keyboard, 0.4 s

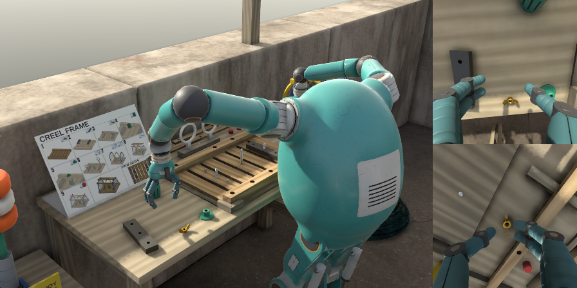R 376 908 2058, 1 100 0, -19 0 -98, 30, tips 0 -24 145, 12 23 146, -12 23 146. L -179 870 1355, 0 100 -1, 81 0 58, 67, tips 0 43 145, 12 -41 147, -12 -41 146. Base. Camera 955, 0 44 90, 100 0 0

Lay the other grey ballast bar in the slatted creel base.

L> a60 f21 s75 e1
